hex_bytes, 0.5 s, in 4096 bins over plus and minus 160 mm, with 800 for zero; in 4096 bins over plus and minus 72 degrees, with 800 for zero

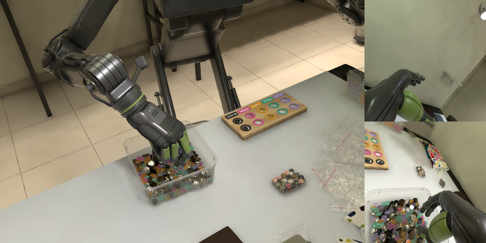R -72 527 541, -1 100 -2, 92 0 -39, 27, tips 15 26 124, 24 68 126, 7 68 125, -10 40 66, -21 39 60. L 292 212 619, -79 12 -60, -57 22 79, 96, tips 15 12 123, 21 -106 124, 4 -106 125, -13 -107 122, -28 -104 102. Camera 602, -5 62 78, 100 9 0

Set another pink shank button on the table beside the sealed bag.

6D4795714808822B1DB38800800800800800800800800800800800800800800800800800801800800800000800800800800800800800800800800800800800800800
